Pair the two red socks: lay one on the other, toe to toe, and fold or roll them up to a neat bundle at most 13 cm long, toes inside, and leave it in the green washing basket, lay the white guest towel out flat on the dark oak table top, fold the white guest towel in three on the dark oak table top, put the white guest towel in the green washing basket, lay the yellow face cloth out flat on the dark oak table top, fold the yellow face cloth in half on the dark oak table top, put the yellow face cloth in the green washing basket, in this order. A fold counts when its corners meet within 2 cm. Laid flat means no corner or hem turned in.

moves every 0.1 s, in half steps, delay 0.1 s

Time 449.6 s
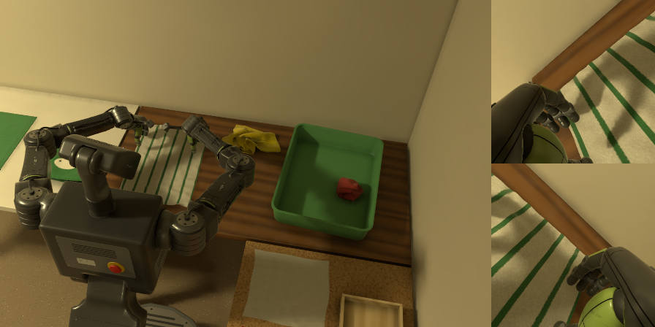C546 R463856614500600500506500600047t515516624i521577626m504577626r487578622l472579609e506799527 L408856623500600500480500402046t515484625i521423625m504423625r487422622l473421609e343799551

hold
hold
hold
R500518500 L500514500
R500536500 L499530503
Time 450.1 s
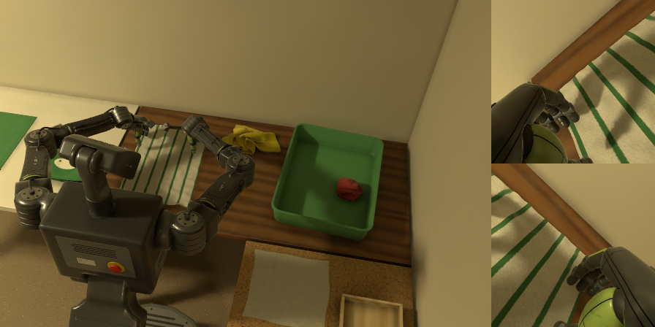C546 R463856614500600500506500600047t515516624i521577626m504577626r487578622l472579609e506799527 L408856623500600500480500402046t515484625i521423625m504423625r487422622l473421609e343799552

R499536498 L500532500
R501522497 L499522498
R501516497 L501516497
R501514497 L501514497
hold
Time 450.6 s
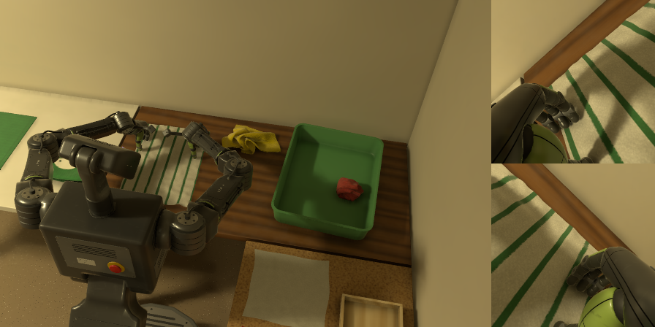C546 R463864615500600500506500600047t515516624i521577626m504577626r487578622l472579609e505803527 L408863624500600500480500402045t515484625i521424625m504423625r487422622l473421609e344802551

hold
L499510498i500499501
R499506498
Rt500506500i500494500m500495500r500495500l500496500 Lt500494500i500504500m500504501r500505500l500505500
R501506496 L500508494t500494500i500505500
R500506494i500494500m500495500r500495500l500496500 L499506492i500506500m500505500r500505500l500505500
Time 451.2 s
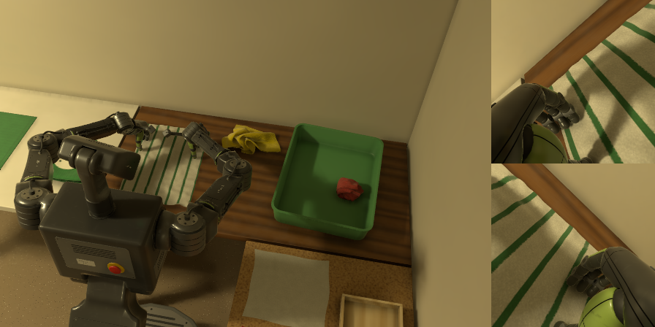C546 R463864615500600500506500600043t514517624i521575626m504575625r487575622l472577609e504803527 L408863624500600501480501402042t515482625i521425626m504425625r487425622l472423609e345803551

R500504494t501505500i500494500m500495500r500495500l500496500 L498504490t501495500i500505500m500505500r500505500l500505500
R499504492i500494500m500495500r500495500l500495500 L498504490t501495500i500506500m500505500r500505500l500505500
R501504491t501504500i500493500m500495500r500495500l500495500 L498504490t500495500i500506500m500505500r500505500l500505500
R501506491t501504500i500493500m500495500r500495500l500495500 L498504490t500495500i500506500m500505500r500505500l500505500
R500506489t501504500i500493499m500495500r500495500l501494500 L497504491t500495500i500506500m500505500r500505500l500505500
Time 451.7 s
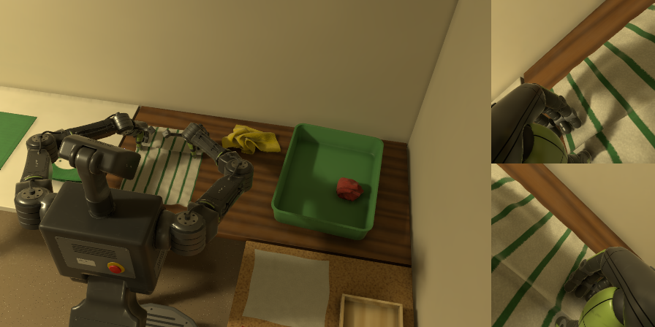C546 R463864613500600500506500600030t514522624i521566626m504567625r487568622l472570609e505803526 L408863623500600501480501402028t515475625i521433626m504432625r487432622l472431609e344803551

R498506490t501505500i500493499m500495500r500494500l501494500 L497504492t500495500i500506500m500505500r500505500l500505500
R499506492t501504500i500494500m500495500r500494500l500494500 L499504492t500494500i500506500m500505500r500505500l500505500
R499504492t501504500i500495500m500495500r500494500l500495500 L498504490t500495500i500507500m500505500r500505500l500505500
R499504492t501504500i500495500m500495500r500494500l500494500 L497504491t500494500i500507500m500505500r500505500l500505500
R498504490t501505500i500494500m500495500r500494500l500494500 L497504491t500494499i500507499m500505500r500505500l500505500
